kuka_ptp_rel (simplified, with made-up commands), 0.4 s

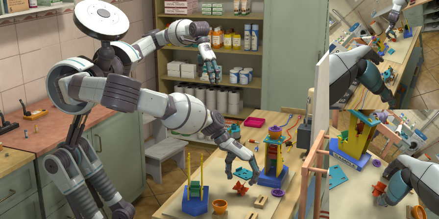R joints 130 38 -126 108 52 -56 92, 767 -136 935, 0 0 -100, 100 -8 0, 71, tips 21 12 153, 30 104 155, 6 103 154. L joints 96 97 -52 132 110 -66 -7, 469 362 1194, 0 0 -100, -72 70 0, 119, tips 22 14 152, 30 -130 154, 6 -130 154. Torso joints 469. Camera 1132 -1714 1784, -38 87 -33, 92 38 -4

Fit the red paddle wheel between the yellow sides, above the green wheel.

R: PTP_REL {A1 -5.15, A2 0.74, A3 3.23, A4 -1.05, A5 -3.01, A6 -1.27, A7 -0.56}
R: GRIP(39.0)
R: SET_thumb({thumb_x 0.2, thumb_y 11.6, thumb_z 0.1})
R: SET_index({index_x -0.1, index_y -14.1, index_z 0.1})
R: SET_middle({middle_x 0.0, middle_y -14.3, middle_z 0.1})
L: PTP_REL {A1 -0.39, A2 0.12, A3 -0.49, A4 0.06, A5 -0.22, A6 0.45, A7 -0.20}
SET_torso({t1 3.0})
